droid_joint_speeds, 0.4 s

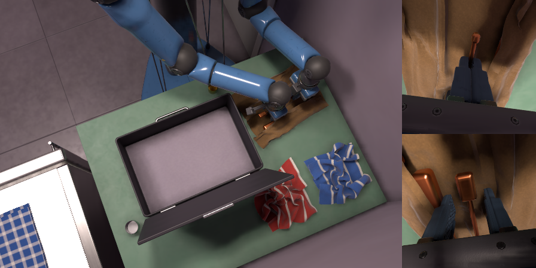R joints -49 24 70 3 -91 -50, 408 172 14, -1 7 -100, -99 -15 0, 42. L joints 14 -6 114 4 -108 -94, 389 274 47, 1 -7 -100, 99 15 0, 5. Torso joints 687. Base. Camera 674 -210 1339, -21 8 -97, 37 93 0

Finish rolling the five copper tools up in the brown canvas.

[0.00, -0.01, 0.14, 0.00, -0.13, 0.00, 0.66, 0.00, -0.01, 0.01, 0.00, 0.00, 0.00, 1.00, 0.000, 0.000, 0.000, 0.000]
